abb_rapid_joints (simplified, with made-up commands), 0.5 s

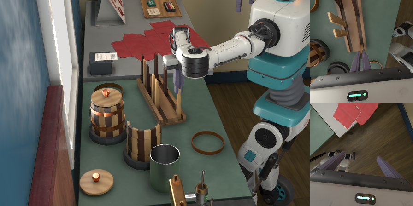R joints -17 130 24 114 -54 77 -145, 381 -318 321, 0 0 -100, 0 -100 0, 128. L joints 109 81 -116 131 88 -83 16, 325 331 161, 0 0 -100, -56 -83 0, 7. Torso joints 380. Base. Camera -516 1555 1130, 51 -64 -57, -78 -62 0
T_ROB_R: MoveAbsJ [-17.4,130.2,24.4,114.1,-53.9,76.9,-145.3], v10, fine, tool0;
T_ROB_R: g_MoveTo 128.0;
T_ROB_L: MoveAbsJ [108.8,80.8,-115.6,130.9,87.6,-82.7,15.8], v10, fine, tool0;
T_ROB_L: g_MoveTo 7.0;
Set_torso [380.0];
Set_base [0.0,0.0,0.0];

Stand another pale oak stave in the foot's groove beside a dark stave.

T_ROB_R: MoveAbsJ [-17.3,130.3,24.4,114.2,-53.8,76.9,-145.1], v10, fine, tool0;
T_ROB_L: MoveAbsJ [113.2,86.8,-110.2,131.5,92.5,-91.0,10.3], v100, fine, tool0;
T_ROB_L: g_MoveTo 0.0;
Set_base [-0.1,0.0,0.0];
